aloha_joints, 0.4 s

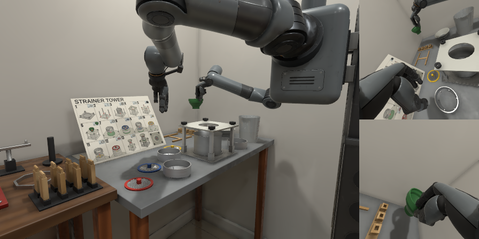R joints 29 40 -12 94 9 -76 45, 690 -391 238, 21 -13 -97, 87 -43 25, 0, tips 17 40 122, 24 54 124, 6 54 124, -13 42 56. L joints 73 79 -77 123 86 -43 10, 543 131 225, -1 2 -100, -61 79 2, 38, tips 17 -19 123, 26 -74 125, 6 -74 124, -13 -40 67. Torso joints 672. Base. Camera -35 775 312, 60 -79 -15, -80 -61 0
[1.283, 1.385, -1.336, 2.150, 1.496, -0.752, 0.168, 0.39, 0.017, -0.019, 0.123, 0.026, -0.074, 0.125, 0.006, -0.074, 0.124, -0.013, -0.040, 0.067, 0.509, 0.693, -0.218, 1.641, 0.157, -1.331, 0.792, 0.00, 0.017, 0.040, 0.122, 0.024, 0.054, 0.124, 0.006, 0.054, 0.124, -0.013, 0.042, 0.056, 0.672, 0.000, 0.000, 0.000]

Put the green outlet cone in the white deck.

[1.283, 1.386, -1.336, 2.151, 1.495, -0.751, 0.169, 0.39, 0.017, -0.019, 0.123, 0.026, -0.073, 0.125, 0.006, -0.074, 0.124, -0.013, -0.040, 0.066, 0.528, 0.709, -0.202, 1.761, 0.372, -1.304, 0.568, 0.00, 0.023, 0.075, 0.102, 0.022, 0.033, 0.113, 0.006, 0.035, 0.113, -0.013, 0.042, 0.056, 0.672, 0.000, 0.000, 0.000]
